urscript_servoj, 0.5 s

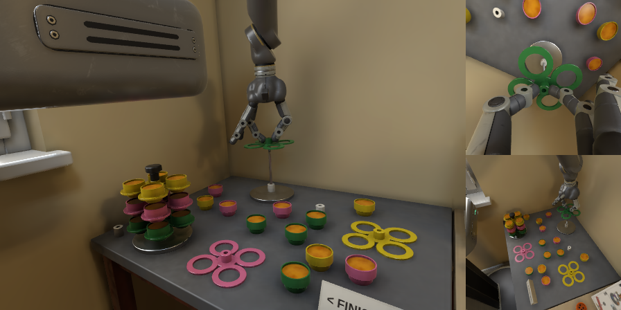R joints 4 49 23 95 -38 39 -93, 659 149 193, 12 6 -99, -44 90 0, 15, tips 0 -19 175, 30 106 172, 0 19 178, -30 95 176. Torso joints 923. Camera -59 -277 324, 76 61 -22, 61 -79 -8
servoj([0.0691, 0.8467, 0.4041, 1.6663, -0.6565, 0.6873, -1.6216])
rq_move(230)
set_thumb([0.000, -0.019, 0.175])
set_index([0.030, 0.106, 0.172])
set_middle([0.000, 0.019, 0.178])
set_ring([-0.030, 0.095, 0.176])
set_torso([0.923])

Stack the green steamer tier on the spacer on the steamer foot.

servoj([0.0582, 0.8958, 0.3869, 1.6520, -0.6611, 0.6479, -1.5985])
rq_move(255)
set_thumb([0.000, -0.009, 0.171])
set_index([0.030, 0.108, 0.170])
set_middle([0.000, 0.002, 0.171])
set_ring([-0.030, 0.095, 0.177])
